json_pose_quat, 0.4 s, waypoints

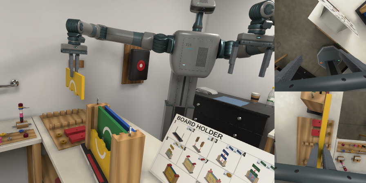R 373 -717 376, 0 0 -100, 64 -77 0, 14. L 504 134 495, 0 0 -100, 0 -100 0, 128. Base. Camera 1304 -317 551, -97 -4 -24, -6 99 10
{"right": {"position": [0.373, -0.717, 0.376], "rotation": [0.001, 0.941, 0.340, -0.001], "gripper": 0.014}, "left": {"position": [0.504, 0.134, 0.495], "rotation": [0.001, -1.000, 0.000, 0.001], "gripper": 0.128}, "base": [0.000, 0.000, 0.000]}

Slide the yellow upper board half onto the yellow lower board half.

{"right": {"position": [0.492, -0.609, 0.388], "rotation": [0.001, 0.947, 0.321, 0.000], "gripper": 0.000}}
